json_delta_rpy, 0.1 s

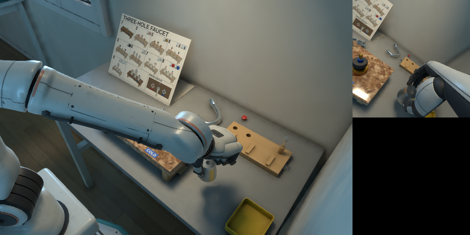R 489 -290 135, 1 0 -100, 100 -1 1, 44, tips 21 33 176, 34 98 178, 9 98 178, -14 60 80, -31 59 72. Base. Camera 86 -519 777, 54 47 -70, 66 -76 -1

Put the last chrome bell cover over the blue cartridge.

{"arm": {"position": {"x": -0.6, "y": 19.2, "z": 13.0}, "rotation": {"roll": 0.0, "pitch": -0.1, "yaw": 1.7}, "grip": 0.22}}
